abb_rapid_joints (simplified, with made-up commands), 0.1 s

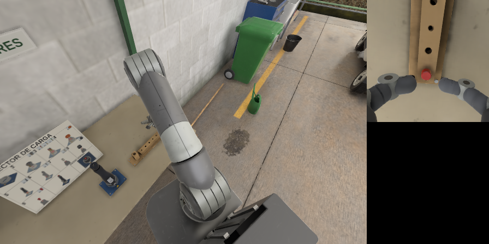R joints 1 53 -11 103 16 29 -58, 594 -89 60, 3 2 -100, 93 37 4, 30, tips 0 -28 158, 30 125 157, 0 25 160, -30 125 156. Torso joints 901. Base. Camera 2 115 942, 50 -34 -80, -57 -82 0
MoveAbsJ [1.4,52.6,-10.8,102.7,16.0,29.3,-58.4], v10, fine, tool0;
g_MoveTo 30.2;
Set_thumb [0.0,-28.1,157.9];
Set_index [30.3,124.9,156.8];
Set_middle [0.0,25.4,160.0];
Set_ring [-30.3,125.3,156.4];
Set_torso [901.4];
Set_base [0.0,0.0,0.0];

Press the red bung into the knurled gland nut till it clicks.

MoveAbsJ [1.7,52.9,-10.5,102.8,16.3,28.6,-58.4], v30, fine, tool0;
g_MoveTo 29.5;
Set_thumb [0.0,-27.3,158.0];
Set_index [30.3,125.3,156.8];
Set_middle [0.0,25.1,160.2];
Set_ring [-30.3,125.4,156.8];
Set_base [0.1,0.0,0.0];
